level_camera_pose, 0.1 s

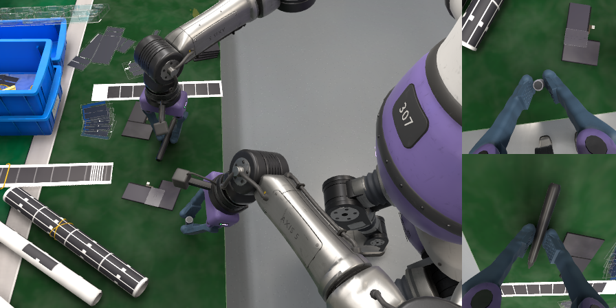R -107 728 600, 0 100 0, -98 0 21, 13. L -45 708 378, -53 85 5, -12 -14 98, 13. Camera 1504, 3 80 60, 100 -4 0
R473682400500600500402500521013 L489677344447585505488486598013

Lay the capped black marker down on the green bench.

R473680400500600500413500550010 L488674346444582514477469592010
